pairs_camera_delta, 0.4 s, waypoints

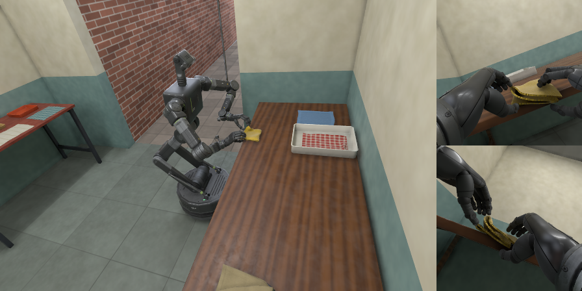R 182 -59 1733, 97 6 23, 20 -73 -65, 47, tips 15 16 124, 21 78 125, 4 78 125, -12 79 121, -28 81 109. L 205 -145 1781, 61 77 -17, -52 55 65, 44, tips 16 -17 125, 21 -76 126, 4 -76 126, -13 -77 122, -27 -79 110. Base. Camera 986, -13 -80 -58

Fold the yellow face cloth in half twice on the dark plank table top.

R: position x=+0 y=+0 z=+0 grip=-1 thumb thumb_x=+0 thumb_y=-1 thumb_z=+0 index index_x=+0 index_y=+0 index_z=+0 middle middle_x=+0 middle_y=+0 middle_z=+0 ring ring_x=+0 ring_y=+1 ring_z=+0 little little_x=+0 little_y=+0 little_z=+0 | L: position x=+1 y=-4 z=-4 rotation rx=+0.4 ry=-0.9 rz=+1.1 grip=-19 thumb thumb_x=+1 thumb_y=-16 thumb_z=-2 index index_x=+0 index_y=+10 index_z=-2 middle middle_x=+0 middle_y=+6 middle_z=-2 ring ring_x=+0 ring_y=+7 ring_z=+0 little little_x=+0 little_y=+8 little_z=+0 | base forward=+0 left=+0 turn_left=+0.0
